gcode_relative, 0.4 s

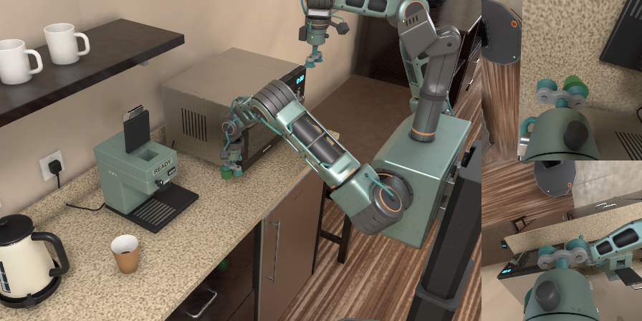R 387 -15 553, 0 0 -100, 0 100 0, 40. L 606 78 139, 4 0 -100, 100 1 4, 0. Camera -138 1138 1073, 46 -69 -57, -83 -56 1

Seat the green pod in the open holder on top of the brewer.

T2 G91 G1 X6.5 Y60.4 Z65.4 A-0.2 B-2.0 C-0.1 S0.0
